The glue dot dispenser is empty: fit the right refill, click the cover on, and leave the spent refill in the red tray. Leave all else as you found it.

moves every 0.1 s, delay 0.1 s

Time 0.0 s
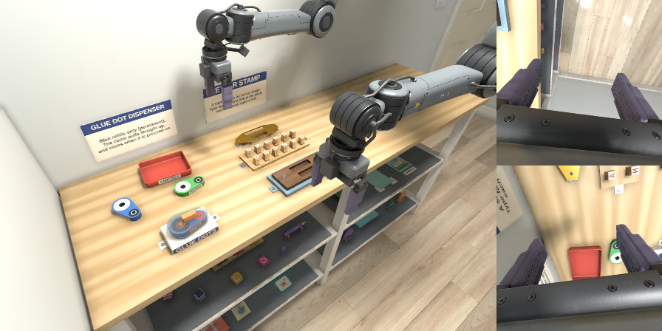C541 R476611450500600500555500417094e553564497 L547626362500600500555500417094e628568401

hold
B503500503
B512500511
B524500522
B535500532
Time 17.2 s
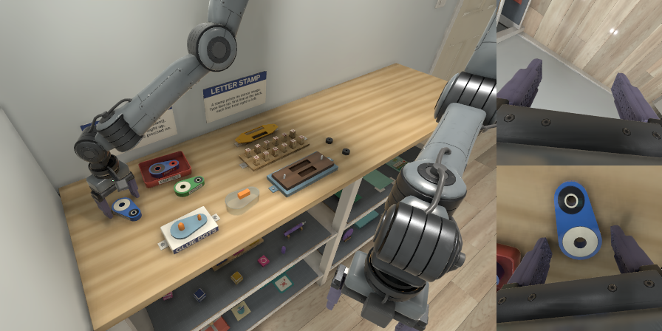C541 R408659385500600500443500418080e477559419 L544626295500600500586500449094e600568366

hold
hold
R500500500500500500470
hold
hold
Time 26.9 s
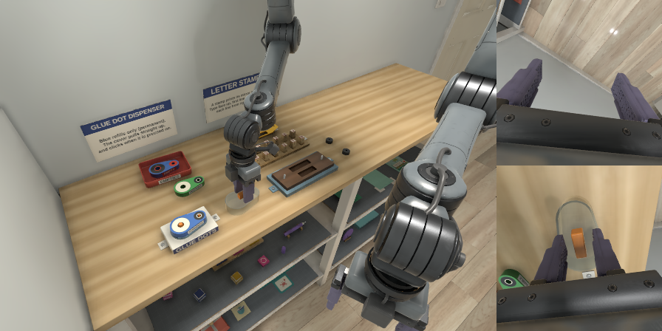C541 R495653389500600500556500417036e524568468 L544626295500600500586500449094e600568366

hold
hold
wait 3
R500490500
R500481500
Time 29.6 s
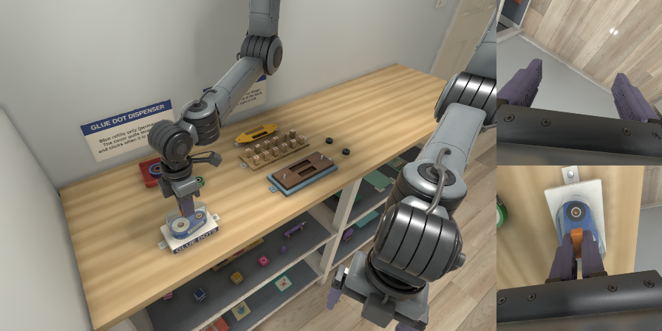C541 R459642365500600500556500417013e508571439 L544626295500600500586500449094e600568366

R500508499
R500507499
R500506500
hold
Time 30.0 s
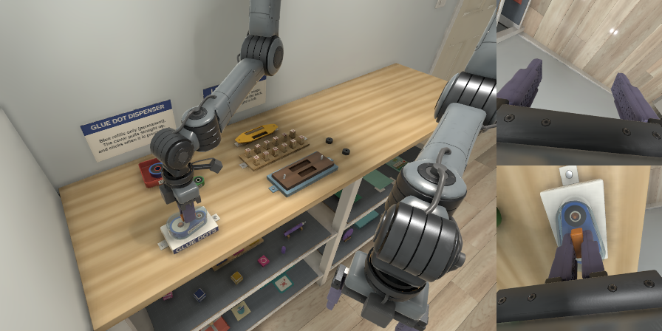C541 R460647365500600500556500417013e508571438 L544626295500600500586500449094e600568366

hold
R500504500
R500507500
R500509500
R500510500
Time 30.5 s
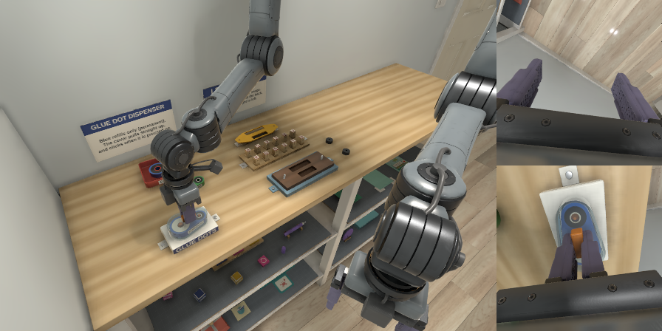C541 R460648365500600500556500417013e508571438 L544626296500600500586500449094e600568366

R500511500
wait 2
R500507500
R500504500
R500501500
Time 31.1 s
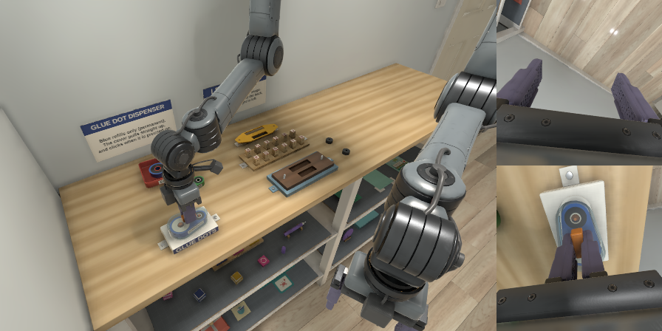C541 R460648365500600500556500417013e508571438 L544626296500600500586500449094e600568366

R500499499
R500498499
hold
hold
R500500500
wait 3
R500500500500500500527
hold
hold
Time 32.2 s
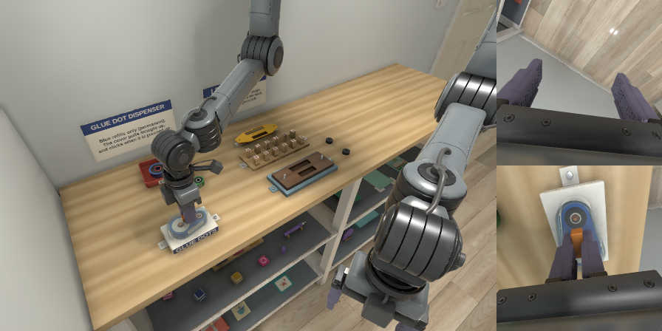C541 R460648365500600500556500417013e508571438 L544626295500600500586500449094e600568366

hold
hold
hold
hold
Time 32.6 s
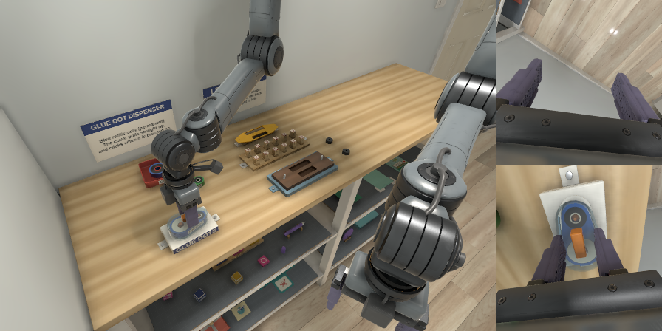C541 R460647365500600500556500417040e508571438 L544626295500600500586500449094e600568366

hold
R500497500500500500540
R500488500500500500540
R500479500500500500540
R502471501
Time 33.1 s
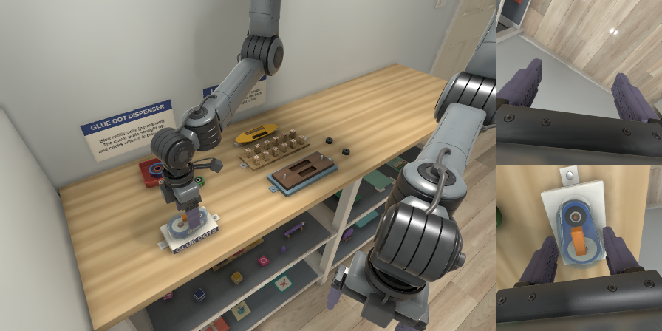C541 R460645365500600500556500417068e508571439 L544626295500600500586500449094e600568366

R506466503
R515464509
R522469513
R525483515
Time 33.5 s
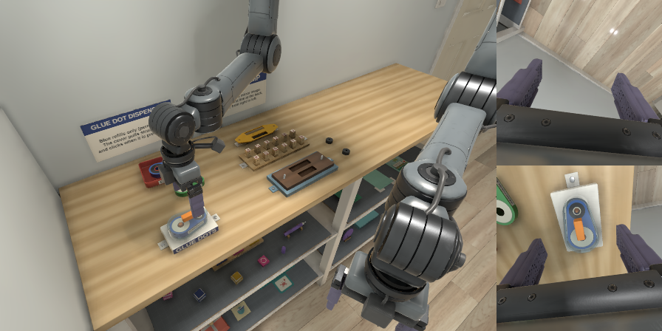C541 R463630367500600500556500417094e507571445 L544626295500600500586500449094e600568366

R522494512
R515502508
R507505504
hold
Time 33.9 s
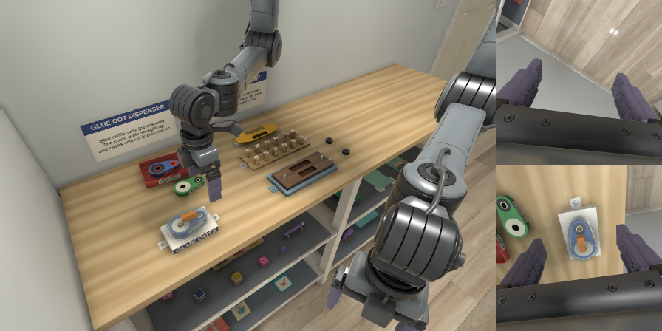C541 R472626372500600500556500417094e509571454 L544626295500600500586500449094e600568366

R501501500
hold
hold
hold
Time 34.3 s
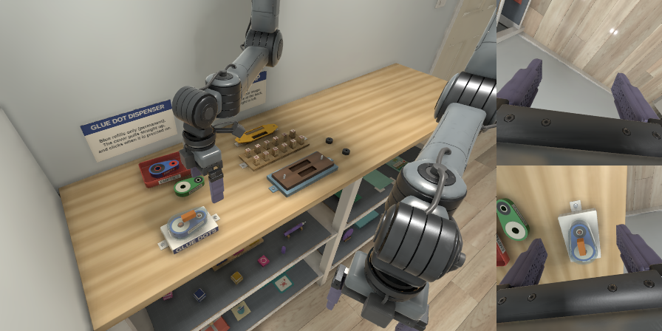C541 R473627372500600500556500417094e510571454 L544626295500600500586500449094e600568366

hold
hold
hold
hold
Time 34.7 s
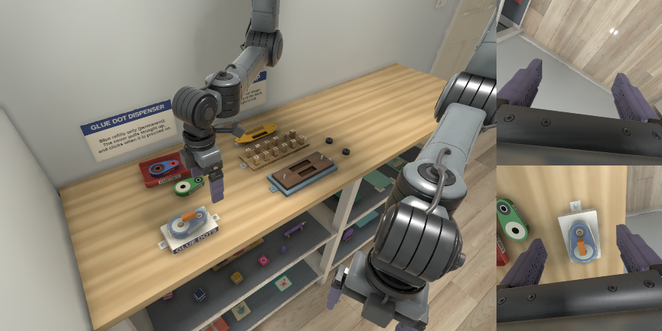C541 R473627372500600500556500417094e510571454 L544626295500600500586500449094e600568366

hold
hold
hold
hold
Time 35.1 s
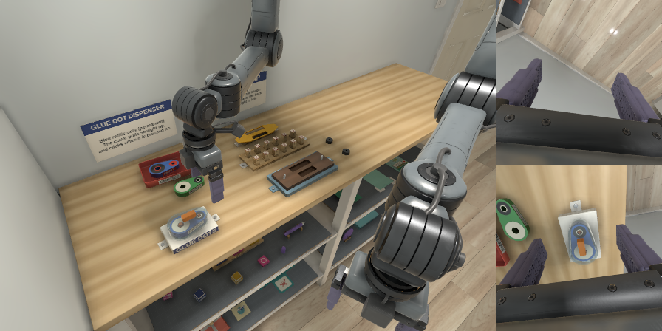C541 R473627372500600500556500417094e510571454 L544626295500600500586500449094e600568366

done
